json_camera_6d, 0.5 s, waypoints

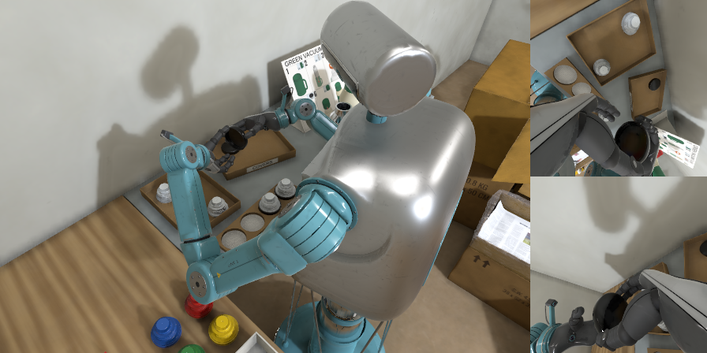R -80 -118 1067, -57 54 -62, -75 -5 66, 69, tips 15 4 125, 21 88 125, 4 89 126. L -108 -91 1040, 51 -61 61, -1 -71 -70, 87, tips 15 4 124, 21 -98 125, 4 -97 126. Base. Camera 1796, -1 -72 -70
{"right": {"position": [-0.080, -0.118, 1.067], "rotation": [-0.324, -0.842, -0.432, -0.752, -0.048, 0.657], "gripper": 0.069, "thumb": [0.015, 0.004, 0.125], "index": [0.021, 0.088, 0.125], "middle": [0.004, 0.089, 0.126]}, "left": {"position": [-0.108, -0.091, 1.040], "rotation": [-0.858, -0.352, 0.373, -0.012, -0.714, -0.700], "gripper": 0.087, "thumb": [0.015, 0.004, 0.124], "index": [0.021, -0.098, 0.125], "middle": [0.004, -0.097, 0.126]}, "base": [0.000, 0.000, 0.000]}

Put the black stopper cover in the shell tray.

{"right": {"position": [-0.080, -0.118, 1.067], "rotation": [-0.324, -0.842, -0.432, -0.752, -0.048, 0.657], "gripper": 0.054, "thumb": [0.016, 0.021, 0.124], "index": [0.021, 0.078, 0.125], "middle": [0.004, 0.081, 0.125]}, "left": {"position": [-0.090, -0.109, 1.059], "rotation": [-0.858, -0.354, 0.371, -0.003, -0.720, -0.694], "gripper": 0.086, "thumb": [0.015, 0.004, 0.124], "index": [0.021, -0.098, 0.125], "middle": [0.004, -0.098, 0.125]}, "base": [0.000, 0.000, 0.000]}
